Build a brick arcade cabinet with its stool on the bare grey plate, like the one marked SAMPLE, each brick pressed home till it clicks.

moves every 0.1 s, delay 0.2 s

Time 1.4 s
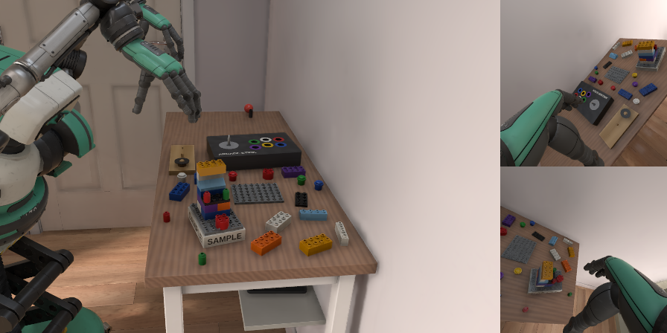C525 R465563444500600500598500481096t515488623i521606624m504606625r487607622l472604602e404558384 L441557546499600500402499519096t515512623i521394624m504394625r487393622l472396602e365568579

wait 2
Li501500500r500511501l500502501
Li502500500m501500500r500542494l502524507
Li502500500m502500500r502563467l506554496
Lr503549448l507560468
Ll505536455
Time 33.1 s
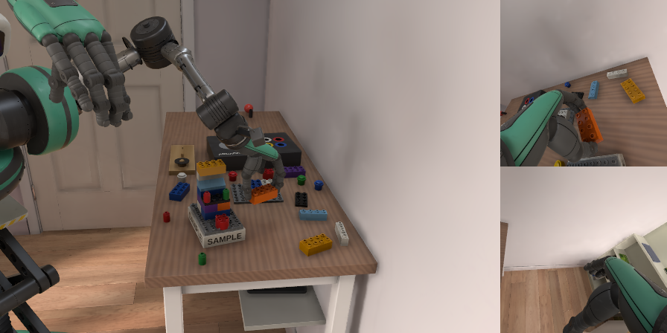C525 R454538373500600500584500446096t515488623i521606624m504606625r487607622l472604602e372533345 L512609451500600500419500441057t515488625i524417625m506416625r490458556l478458551e449542508

L503502498 B525500500
B524499500
B518499500
B509500500
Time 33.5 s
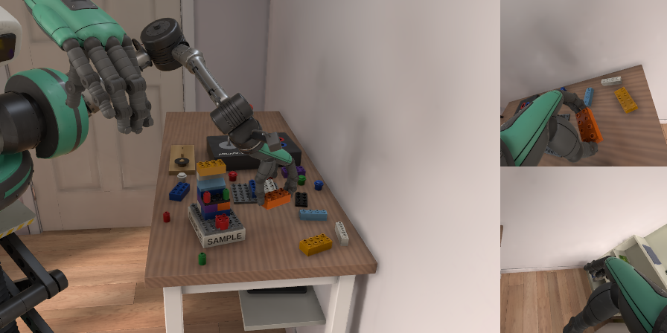C525 R462539367500600500584500446096t515488623i521606624m504606625r487607622l472604602e378533341 L520610446500600500419500441057t515488625i524417625m506416625r490458556l478458551e455542504

hold
hold
hold
hold
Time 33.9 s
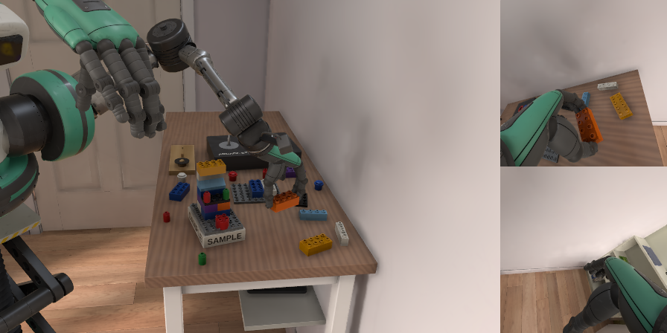C525 R465538366500600500584500446096t515488623i521606624m504606625r487607622l472604602e383532338 L523609444500600500419500441057t515488625i524417625m506416625r490458556l478458551e459542501

hold
hold
hold
L498501507
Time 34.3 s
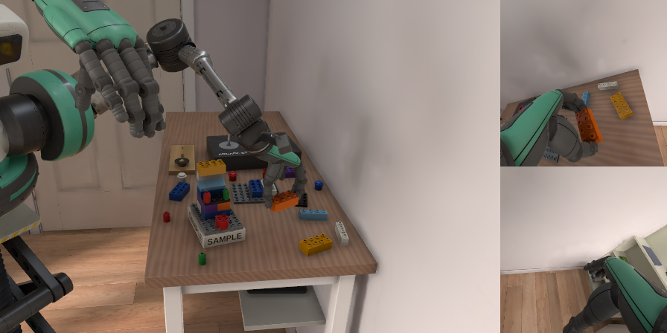C525 R465538366500600500584500446096t515488623i521606624m504606625r487607622l472604602e382533338 L523609444500600500419500441057t515488625i524417625m506416625r490458556l478458551e459542501

L498503515500501500500
R500500500 L496506529500506500500
L494508540500511500500
L493510544500514500500
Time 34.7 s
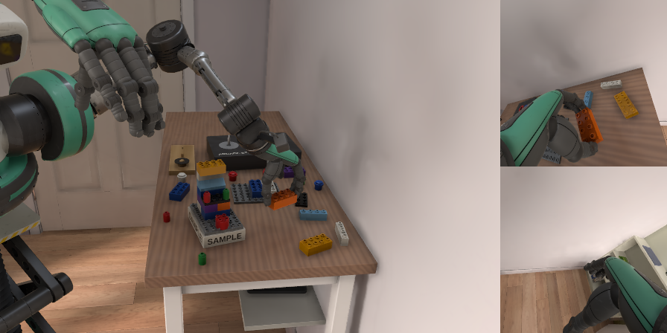C525 R465538366500600500584500446096t515488623i521606624m504606625r487607622l472604602e382532338 L522610448500600500418500442057t515488625i524417625m506416625r490458556l478458551e458543504

L493510543500514500500
L493510539501514500500
L494509532501513500500e477593527
L494509530500512500500e476585512
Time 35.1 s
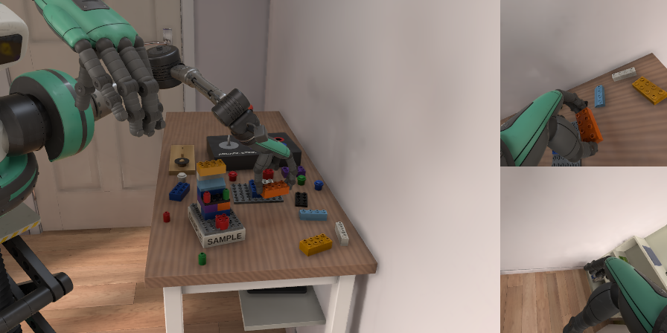C525 R465538366500600500584500446096t515488623i521606624m504606625r487607622l472604602e382533338 L520614467500600499408500460057t515488625i524417625m506416625r490458556l478458551e449560526

L494509534501511500500
L494510538501512501500
L495507534501511500500
L496506525501506500500
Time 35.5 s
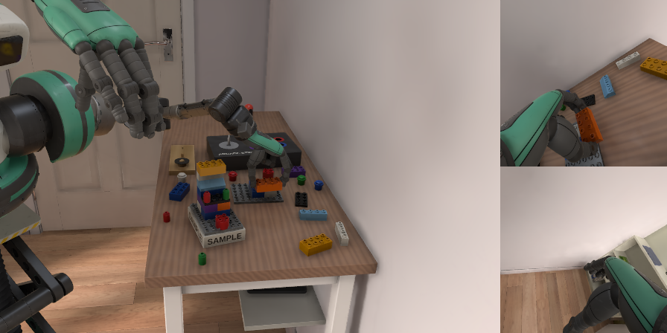C525 R465538366500600500584500446096t515488623i521606624m504606625r487607622l472604602e382533338 L517618480500600499403500477057t515488625i524417625m506416625r490458556l478458551e439595533

L498503513501502500500
L499501505
L500500501
L500499500
